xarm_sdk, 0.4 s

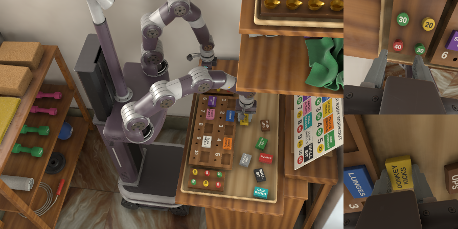R 515 44 808, -1 0 -100, 100 2 -1, 39. L 311 257 873, -1 -1 -100, 0 -100 1, 47. Base. Camera 514 -1093 2443, -18 56 -81, 98 17 -10
right.set_servo_cartesian([515.2, 44.5, 807.7, -179.2, 0.3, 91.0])
right.set_gripper_position(350)
left.set_servo_cartesian([311.5, 257.0, 873.5, 179.5, 0.3, -0.1])
left.set_gripper_position(422)
base.move(0.0, 0.0, 0.0)

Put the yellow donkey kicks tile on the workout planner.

right.set_servo_cartesian([514.8, 44.1, 831.3, -179.3, 0.1, 90.0])
right.set_gripper_position(262)
left.set_servo_cartesian([311.3, 257.0, 873.5, 179.6, 0.3, -0.1])
base.move(-0.2, 0.1, 0.0)
